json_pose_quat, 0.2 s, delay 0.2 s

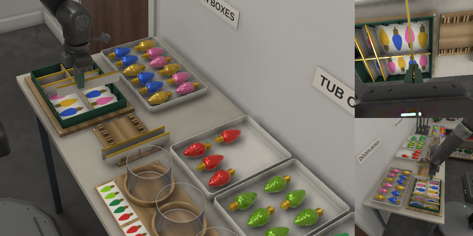R 427 5 868, -4 0 -100, 0 -100 0, 2. Base. Camera 54 -1092 1722, 42 63 -66, 85 -53 4
{"arm": {"position": [0.427, 0.005, 0.868], "rotation": [0.001, 1.000, -0.001, -0.020], "gripper": 0.002}, "base": [0.000, 0.000, 0.000]}

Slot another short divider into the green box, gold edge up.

{"arm": {"position": [0.414, 0.077, 0.859], "rotation": [0.002, 1.000, -0.001, -0.029], "gripper": 0.000}}
